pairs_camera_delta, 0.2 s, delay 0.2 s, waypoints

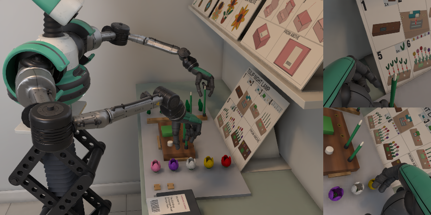R 74 114 1141, 2 92 40, 65 -32 69, 47, tips 15 16 125, 24 77 125, 6 78 126, -10 40 66, -21 39 59. L 202 -63 1599, -3 99 -14, -100 -1 10, 13, tips 15 -27 125, 15 -67 125, 7 -43 74, -10 -40 66, -21 -39 60. Base. Camera 723, -2 -91 -40

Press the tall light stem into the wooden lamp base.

R: position x=-1 y=+1 z=+0 grip=+1 thumb thumb_x=+1 thumb_y=+0 thumb_z=+0 index index_x=+0 index_y=+0 index_z=+0 middle middle_x=+0 middle_y=+1 middle_z=+0 ring ring_x=+0 ring_y=+0 ring_z=+0 little little_x=+0 little_y=+1 little_z=-1 | L: position x=+0 y=+31 z=+13 rotation rx=+0.3 ry=-0.1 rz=-0.2 grip=-1 thumb thumb_x=+0 thumb_y=+0 thumb_z=+0 index index_x=+0 index_y=+0 index_z=+0 middle middle_x=+0 middle_y=+1 middle_z=-1 ring ring_x=+0 ring_y=+0 ring_z=+0 little little_x=+0 little_y=+0 little_z=+0 | base forward=+0 left=+0 turn_left=+0.0
